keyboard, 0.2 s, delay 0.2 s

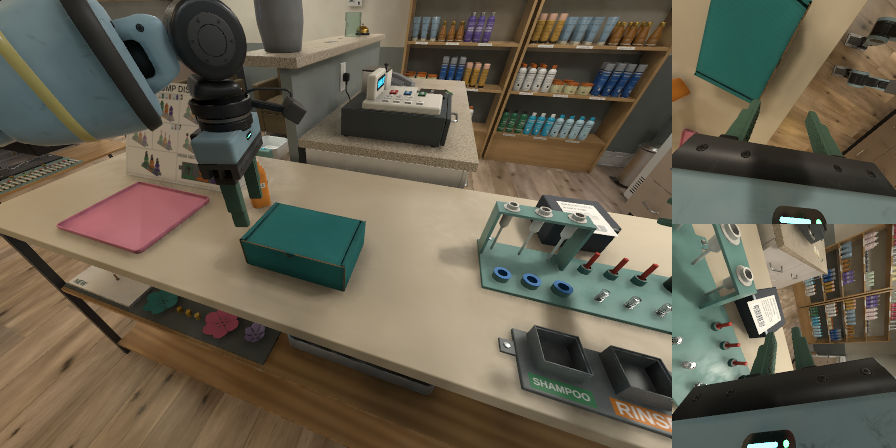R 533 241 332, 11 40 91, 15 -91 38, 22. L -135 226 335, 1 100 1, -3 1 -100, 64. Base. Camera 1224, 0 62 78, 100 0 0

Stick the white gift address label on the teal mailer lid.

B 0 -2 0.1
